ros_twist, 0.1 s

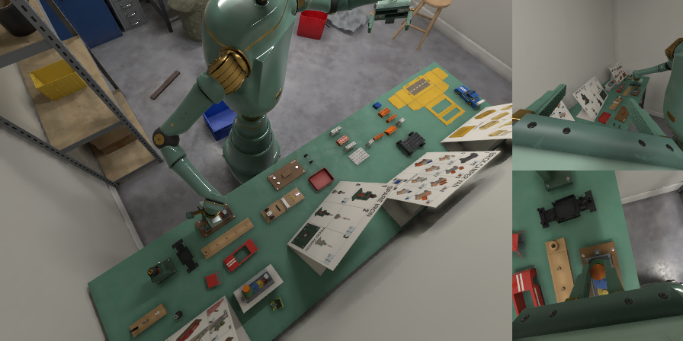R 143 -653 69, -15 -35 -93, -90 44 -2, 25. L 437 248 520, 17 -98 -7, -93 -14 -34, 110. Base. Camera 398 -698 1092, -17 34 -93, 87 49 2

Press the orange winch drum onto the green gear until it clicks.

right_twist: {linear: {x: 0.000, y: 0.001, z: -0.019}, angular: {x: 0.00, y: 0.00, z: 0.00}}
right_gripper: {position: 0.014}
left_twist: {linear: {x: 0.000, y: 0.000, z: 0.000}, angular: {x: 0.00, y: 0.00, z: 0.00}}
left_gripper: {position: 0.110}
cmd_vel: {linear: {x: 0.000, y: 0.000}, angular: {z: 0.00}}
